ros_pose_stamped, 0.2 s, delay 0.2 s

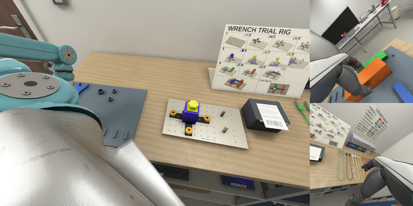R 537 -279 345, 1 1 -100, 100 0 1, 96, tips 15 -12 123, 21 106 124, 4 106 125. L 58 537 60, -3 -3 -100, 69 73 -4, 52, tips 15 -13 124, 24 -80 126, 6 -80 125. Base. Head 50 50. Camera 105 59 518, 42 49 -76, 76 -65 0
right_pose: {position: {x: 0.5372, y: -0.2792, z: 0.3445}, orientation: {x: -0.708, y: -0.706, z: -0.004, w: 0.000}}
right_gripper: {position: 0.0960}
right_thumb: {thumb_x: 0.0150, thumb_y: -0.0120, thumb_z: 0.1231}
right_index: {index_x: 0.0212, index_y: 0.1056, index_z: 0.1242}
right_middle: {middle_x: 0.0041, middle_y: 0.1063, middle_z: 0.1253}
left_pose: {position: {x: 0.0582, y: 0.5370, z: 0.0600}, orientation: {x: -0.369, y: -0.929, z: 0.019, w: 0.010}}
left_gripper: {position: 0.0521}
left_thumb: {thumb_x: 0.0151, thumb_y: -0.0131, thumb_z: 0.1245}
left_index: {index_x: 0.0240, index_y: -0.0801, index_z: 0.1256}
left_middle: {middle_x: 0.0060, middle_y: -0.0803, middle_z: 0.1254}
base: {forward: 0.0000, left: 0.0000, turn_left: 0.000}
head: {pan: 0.868, tilt: 0.867}

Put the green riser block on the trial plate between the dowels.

right_pose: {position: {x: 0.5373, y: -0.2792, z: 0.3445}, orientation: {x: -0.708, y: -0.706, z: -0.004, w: 0.000}}
right_middle: {middle_x: 0.0040, middle_y: 0.1063, middle_z: 0.1253}
left_pose: {position: {x: 0.0582, y: 0.5370, z: 0.0570}, orientation: {x: -0.369, y: -0.929, z: 0.018, w: 0.010}}
left_gripper: {position: 0.0499}
left_thumb: {thumb_x: 0.0152, thumb_y: -0.0160, thumb_z: 0.1245}
left_index: {index_x: 0.0240, index_y: -0.0772, index_z: 0.1256}
left_middle: {middle_x: 0.0060, middle_y: -0.0773, middle_z: 0.1254}
base: {forward: 0.0000, left: -0.0002, turn_left: 0.000}
head: {pan: 0.866, tilt: 0.866}
